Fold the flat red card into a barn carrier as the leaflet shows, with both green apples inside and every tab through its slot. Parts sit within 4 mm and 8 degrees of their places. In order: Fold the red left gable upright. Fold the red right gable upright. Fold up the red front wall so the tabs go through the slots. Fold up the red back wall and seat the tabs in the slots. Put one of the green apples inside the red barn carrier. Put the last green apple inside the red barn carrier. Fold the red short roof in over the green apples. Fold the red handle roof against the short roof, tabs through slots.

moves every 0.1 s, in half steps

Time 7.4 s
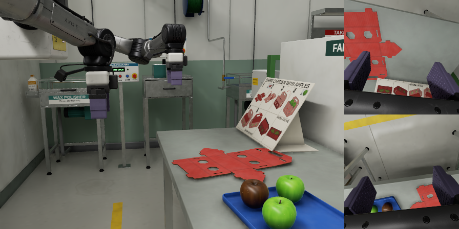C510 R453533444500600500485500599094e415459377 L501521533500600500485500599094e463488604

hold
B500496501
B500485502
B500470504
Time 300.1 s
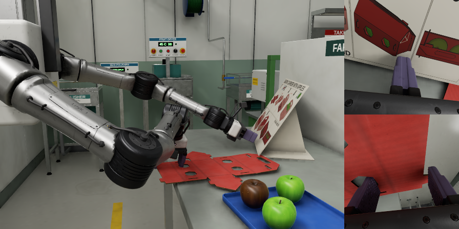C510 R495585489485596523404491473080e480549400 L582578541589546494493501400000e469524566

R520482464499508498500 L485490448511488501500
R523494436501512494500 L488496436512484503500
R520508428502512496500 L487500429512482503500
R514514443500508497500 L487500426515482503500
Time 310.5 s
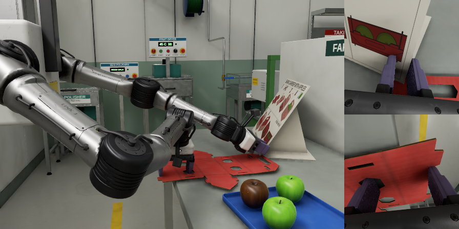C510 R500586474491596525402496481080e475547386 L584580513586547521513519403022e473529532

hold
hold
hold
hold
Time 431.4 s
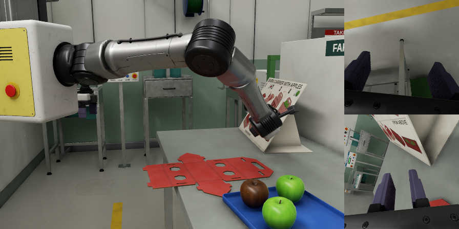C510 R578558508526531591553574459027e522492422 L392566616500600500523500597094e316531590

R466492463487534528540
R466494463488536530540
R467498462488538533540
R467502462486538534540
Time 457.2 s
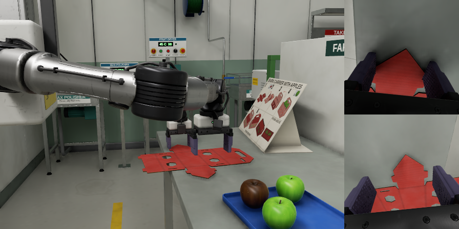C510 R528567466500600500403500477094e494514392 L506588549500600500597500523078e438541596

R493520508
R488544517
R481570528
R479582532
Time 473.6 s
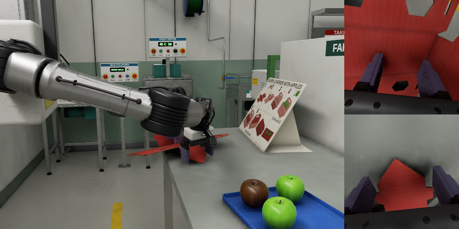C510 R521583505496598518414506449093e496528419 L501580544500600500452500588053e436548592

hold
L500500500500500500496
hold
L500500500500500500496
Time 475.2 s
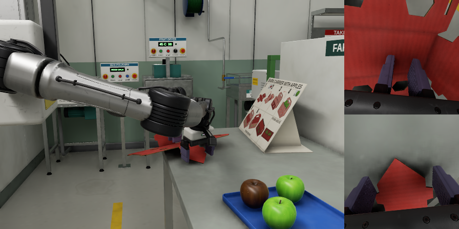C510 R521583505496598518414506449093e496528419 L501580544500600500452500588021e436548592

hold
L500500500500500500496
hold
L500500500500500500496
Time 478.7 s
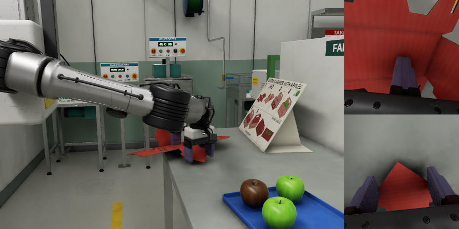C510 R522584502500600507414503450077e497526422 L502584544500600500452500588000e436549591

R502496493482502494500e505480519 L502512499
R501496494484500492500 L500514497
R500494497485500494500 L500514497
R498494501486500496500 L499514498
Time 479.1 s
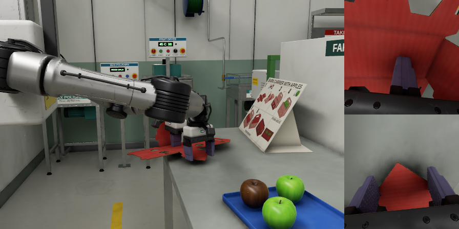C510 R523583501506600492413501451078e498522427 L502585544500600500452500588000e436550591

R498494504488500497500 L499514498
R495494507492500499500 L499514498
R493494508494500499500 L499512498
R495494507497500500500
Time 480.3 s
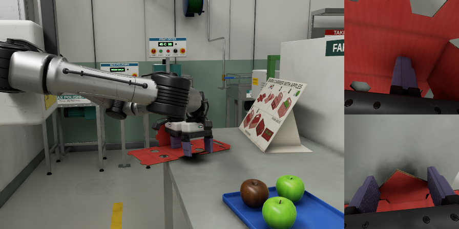C510 R522580502507599485413499451078e498520432 L502587544500600500452500587000e436551590

R491480515513500507500
R487476523517500509500
R485476527521500511500
R484480531526498513500
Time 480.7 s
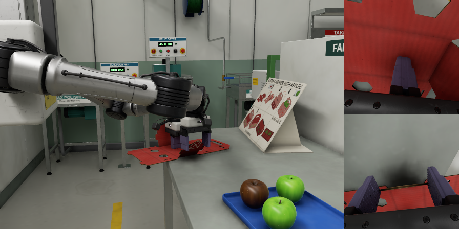C510 R519575507500600498412499452078e498520430 L502588544500600500452500587000e436551590

R482482532527498515500
R480488533527500515500
R479492535526500513500
R480498536524500514500
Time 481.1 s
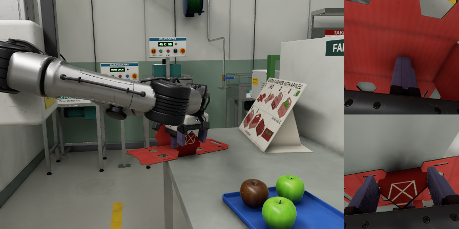C510 R516573513492599514413499451078e497523428 L502588544500600500452500588000e436551590

R480502536523500513500e495518504
R482506529517500509500
R486506524513500507500
R489506519509500505500
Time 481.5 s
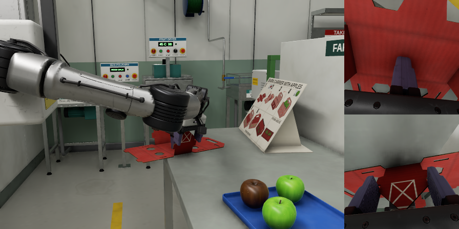C510 R512573520484595527413499451078e496527429 L502588544500600500452500588000e436551590

R491508515505500503500
hold
hold
R497508500500500500500
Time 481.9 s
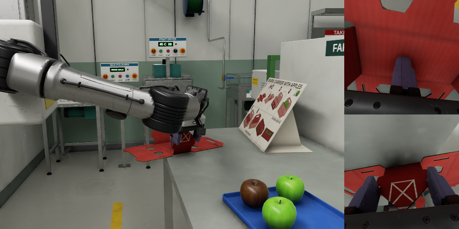C510 R511573522483594530413499451077e496528429 L502588544500600500452500588000e436551590

hold
R501506494496500498500
R504502489492500496500
R510500480487500493500
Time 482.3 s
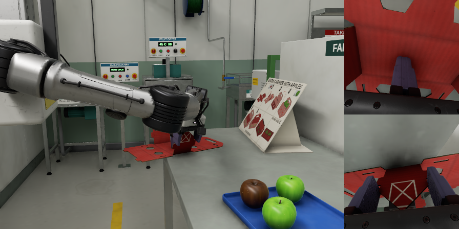C510 R512574520484595527413499451078e496528429 L502588544500600500452500588000e436551590

R513494472483498491500
R518494465479500489500
R523494461476500486500
R525500457473500485500
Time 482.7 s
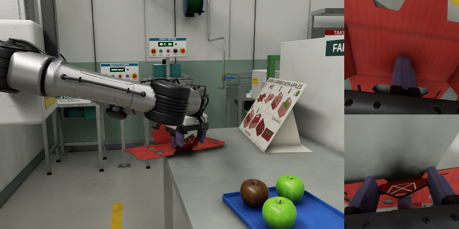C510 R515574514493599513413500451078e497524429 L503586543501600499452501588000e436551590

R525504455474500487500
R525510455476500489500
R525514455479500489500
R520518467484500492500
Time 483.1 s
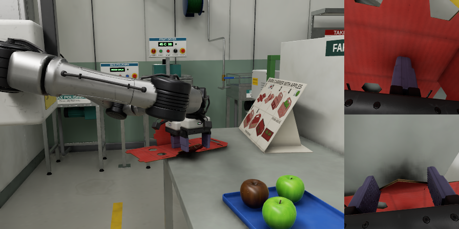C510 R520577506501600497413500451078e498521429 L502587543500600499452501588000e436551590

R515520473488500494500
R508518484e500500497
R504516489e500500497
R502510493
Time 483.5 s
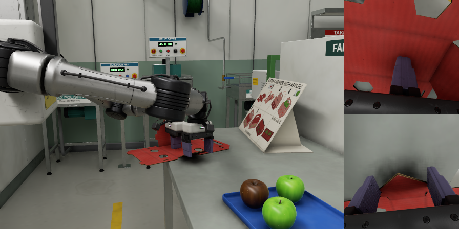C510 R522581503503600494413499451078e498521428 L502588544500600500452500588000e436551590

R502506496
hold
hold
hold
R500500500499500498516
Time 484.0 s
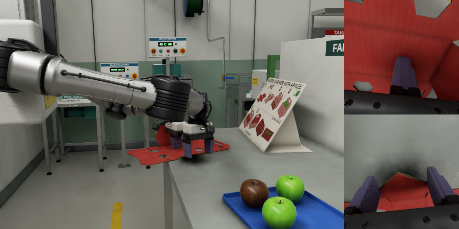C510 R522581503503600494413499451077e498522428 L502588544500600500452500588000e436551590

hold
hold
hold
hold
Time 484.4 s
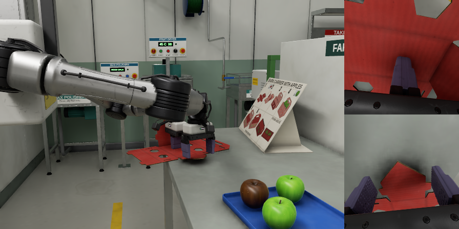C510 R522581502503600494413500451093e498522428 L502588544500600500452500588000e436551590

hold
hold
hold
hold
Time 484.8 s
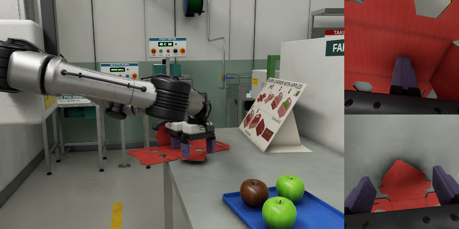C510 R522581503503600494413500451093e498522428 L502588544500600500452500588000e436551590

R500482500 L500492500
R500464497500502500500 L500478500500500500536
R504452482501506502500 L500446500
R506452462501508502500 L500420500e520446522
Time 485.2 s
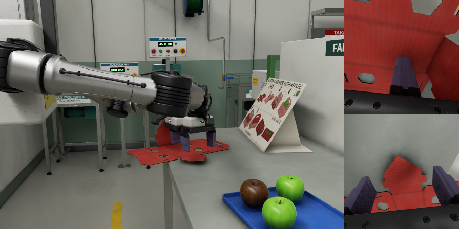C510 R522573500503600494412499453093e498519426 L502580544500600500452500588000e437549591

R507468444501510502500 L502402499e528412536
R506486437504514502500 L499398506499500498500e525402539
R506496434504516502500 L483410521492500496500e495430545
R507498431502514503500 L463430537485500494500e461464554
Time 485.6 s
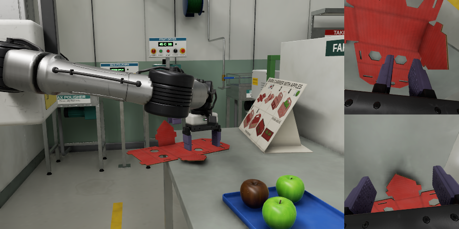C510 R524570486501600496407500462093e498517412 L500560546503600496452504588032e440532599

R505498432502514503500 L445466556480500490500e422490569
R505498432504514502500 L440498565476500489494
R505496435503514500500 L448526554480500490500
R506498437501514502500 L466542532484500492500
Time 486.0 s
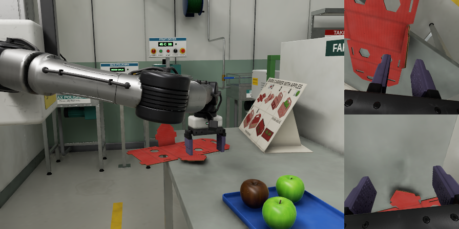C510 R525569473500600499404500472093e496516398 L488561558510598482453521586034e421532613

R508496448501510502500 L489552509
R506498465501508502500 L502552496
R503498485 L504544492
L503528495
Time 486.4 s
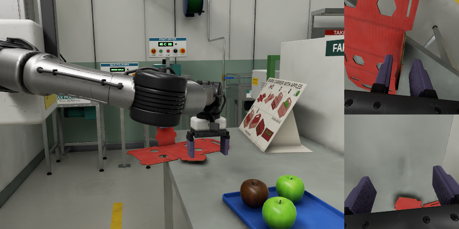C510 R526569466499600499403499477093e494516391 L488570557511597479453524585030e417536613

L502514499
R500500500 L502504499
hold
L500500500500500500470
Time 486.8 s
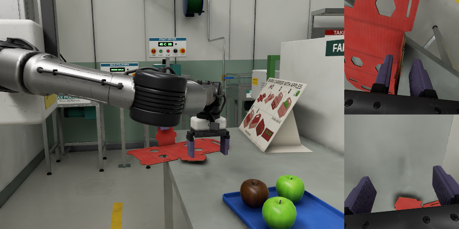C510 R526569466499600499403499477093e494516391 L488572557511597479453524585030e417537613

L500500500
hold
hold
hold
hold
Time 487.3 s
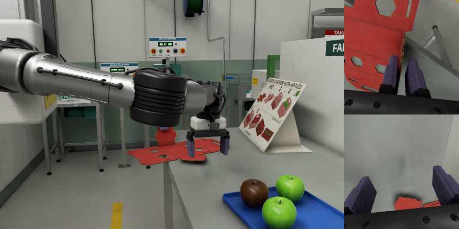C510 R526569466499600499403499477093e494516391 L488572557511597479453524585017e417537613

hold
hold
hold
hold
L506500495
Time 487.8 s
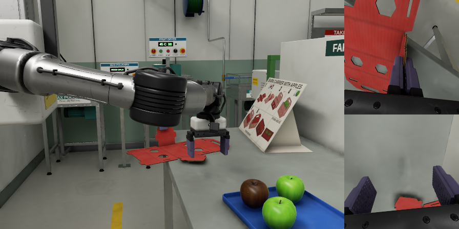C510 R526569466499600499403499477093e494516391 L488572557511597479453524585002e417537613

L513498490503502500500
L516498485504506502500
L520498480505508503500
L523498471507508502500
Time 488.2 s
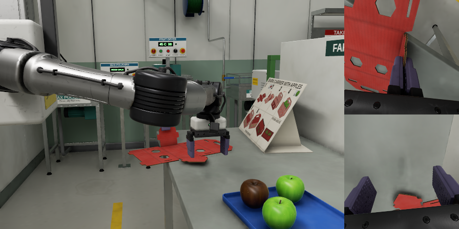C510 R526569466499600499403499477093e494516391 L492571554509598481456521587002e422537610

L527498463510510503500
L532500457511512504500
L536498452511514504500
L536498449511514504500
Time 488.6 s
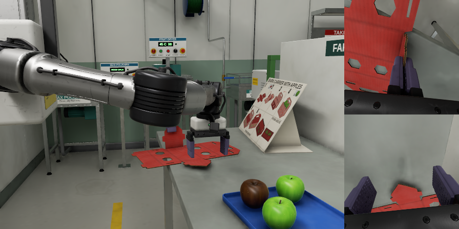C510 R526569466499600499403499477093e494516391 L498571545504599488463513592002e433538602

L533498448511514504500
L530500451511514504500
L528500458511512501500
L521500465508510501500
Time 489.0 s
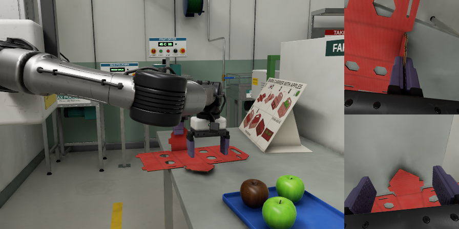C510 R526569466499600499403499477093e494516391 L505571535501600496472504596002e445537591

L515500473506508501500
L511500481504504502500
L509500488503502500500
L505500493502502499500
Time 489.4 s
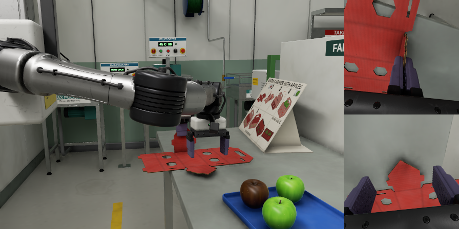C510 R526569466499600499403499477093e494516391 L508571530500600499476501597002e449536586

hold
L500500500
hold
R501502502
R499516508e502500506
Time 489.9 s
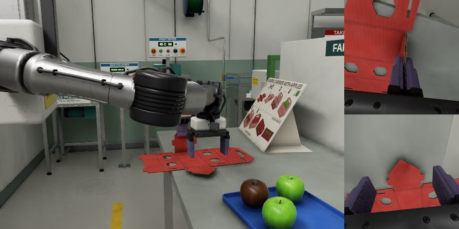C510 R526569466499600499403499477093e494516391 L508571530500600499477501597002e449536586

R495534517499500498500 Le502494503
R493554526496500498500
R492568532494500499500
R495560522
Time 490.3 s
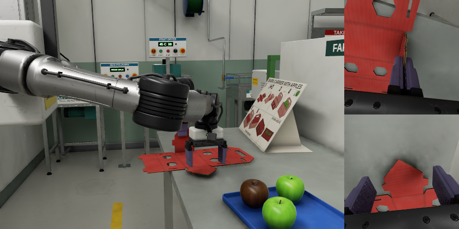C510 R525580471500600497403499477093e495521397 L508571530500600499477501597002e449535587

R497542510499500498500
R500524500
R499516498
R500508500
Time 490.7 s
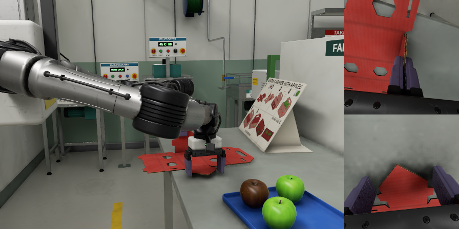C510 R524586472500600496403499477093e494524399 L508571530500600499477501597002e449535587

hold
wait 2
R500500500500500500495
hold
hold
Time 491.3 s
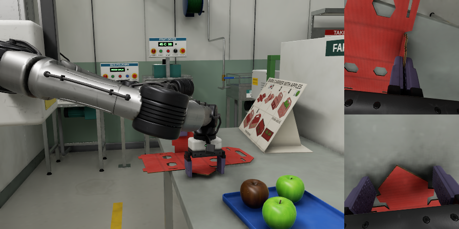C510 R524587472500600496403499477093e494524399 L508571530500600499477501597002e449535587

hold
R500500500500500500495
hold
R500500500500500500495
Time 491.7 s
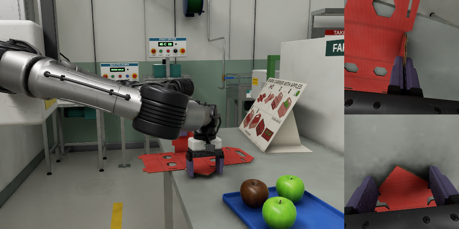C510 R524587472500600496403499477083e494524399 L508571530500600499477501597002e449535587

hold
R500500500500500500495
hold
hold
hold
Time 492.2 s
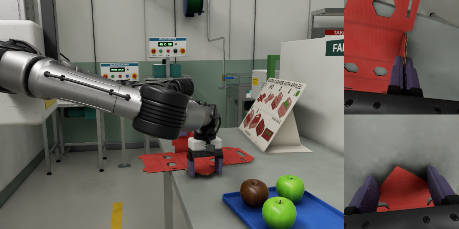C510 R524587472500600496403499477077e494524399 L508571530500600499477501597002e449535587

R500498500497500500505
R500496500492500499500
R500492500485500497500
R500488500481500495500
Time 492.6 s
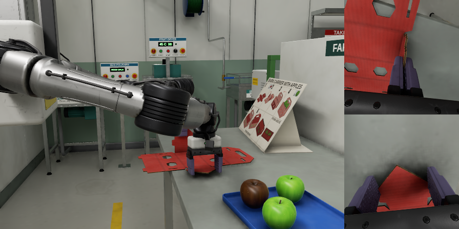C510 R524585472502599489403499477077e495523401 L508571530500600499477501597002e449535586

R500486503481500495500
R499482506485500497500
R498478507
R497476510500500500500
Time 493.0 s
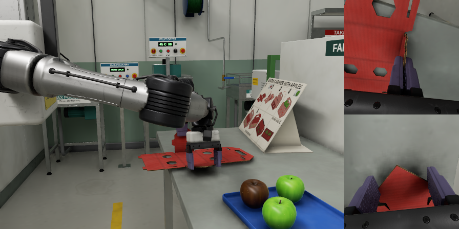C510 R524582473504598480403499477077e497520406 L508571530500600500477500597002e449535587

R497478512506500501500
R497482515510500503500
R496488514510500503500
R496494511
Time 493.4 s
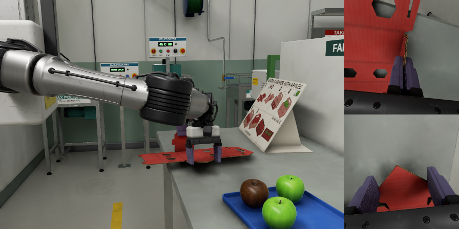C510 R524578474503598483403499477077e497519406 L508571531499600502477498597002e450534586

hold
hold
R495498509496500498506
R496498508488500497500e507488528
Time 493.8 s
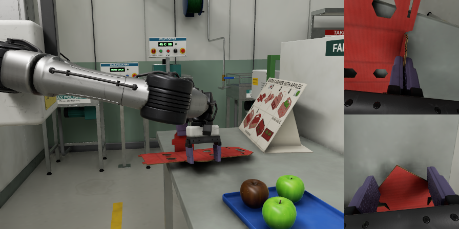C510 R524578474504598479403499477077e497519407 L508571531499600502477498597002e450534586

R496498508481500495500
R498498507475500494500
R498498507472500494500
R498498504475498494500
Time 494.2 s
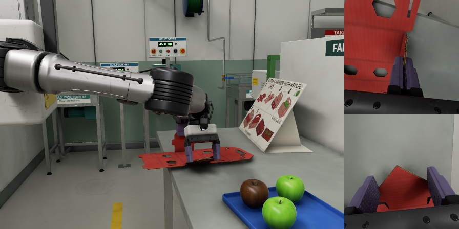C510 R524577475509591460403499477077e499516415 L508571531500600501477499597002e450534586

R500498503481500495500
R498498501485500497500
hold
hold
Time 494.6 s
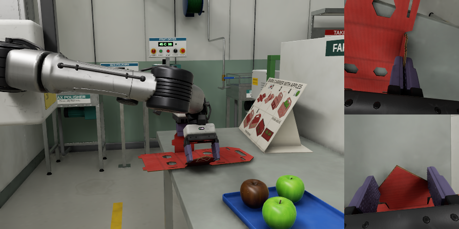C510 R524577475511587452403499477077e499516421 L508571530500600500477500597002e449535586

hold
R498498504
R499494508
R497488515504498502500 L500500500497500500500
R495484519510500503500 L500500500493500498500
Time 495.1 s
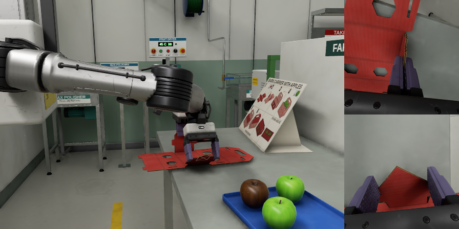C510 R523576476510587452403499477078e499515421 L508571531500600500476500597002e449535587

R494482525518500504500 L500500503489500496500
R492484529524500504506 L498500504485500497500
R492486535528498506500 L498502507479500496500
R491488537533496507500 L497502510475500494500
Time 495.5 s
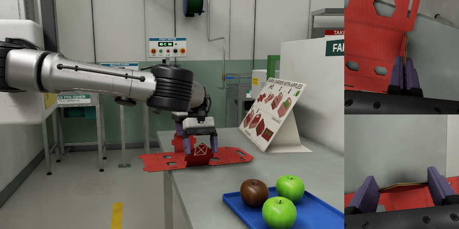C510 R522572482507594465402499478078e499515420 L507571532502600491476509597002e446536590

R489492541533498507500 L497502512474502493500
R488498543529498508500 L498502514472502494500
R489502544525498506500e498508501 L498504514471500492500
R491508543521498504500 L497504515471500492500
